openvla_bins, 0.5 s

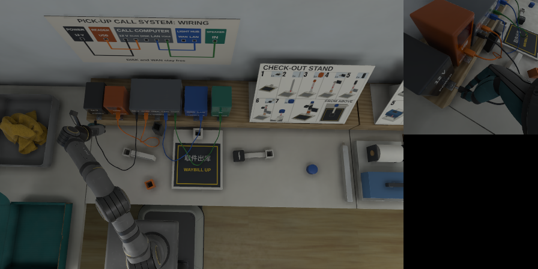R -453 -41 1218, -41 -25 87, 89 10 45, 2, tips 14 28 105, 13 47 106, 6 38 53. Base. Camera 1314, 0 -22 -98

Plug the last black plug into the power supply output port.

128 123 128 127 127 129 0 128 129 128 129 128 128 128 128 128 128 128 128
